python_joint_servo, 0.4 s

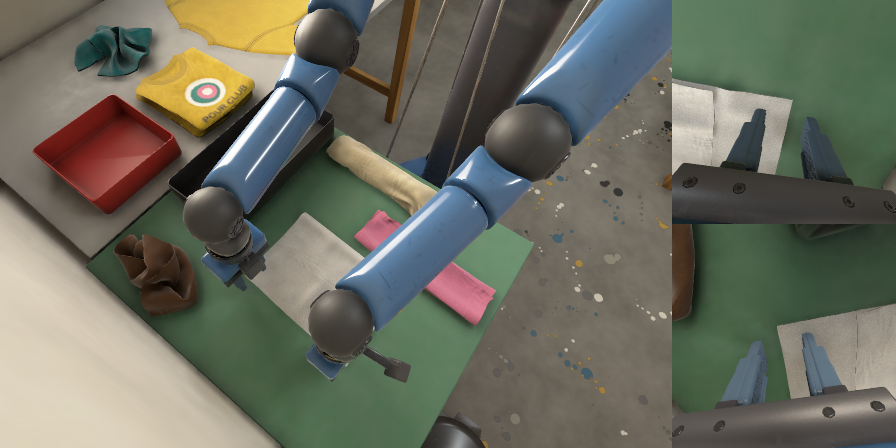R joints -10 42 46 0 -90 -77, 655 -116 835, -2 0 -100, -100 5 2, 39. L joints -11 47 38 0 -86 -81, 667 101 835, -2 0 -100, 100 -4 -2, 39. Torso joints 683. Base. Camera 763 158 1503, -38 -28 -88, -60 80 1
right.servo_j([-0.169, 0.739, 0.805, 0.008, -1.566, -1.351])
right.gripper.move(0.039)
left.servo_j([-0.192, 0.813, 0.666, 0.005, -1.496, -1.415])
left.gripper.move(0.039)
torso.move(0.683)
base.move(0.000, 0.000, 0.000)

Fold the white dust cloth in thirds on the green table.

right.servo_j([-0.170, 0.742, 0.780, 0.008, -1.542, -1.350])
left.servo_j([-0.192, 0.820, 0.631, 0.005, -1.468, -1.414])
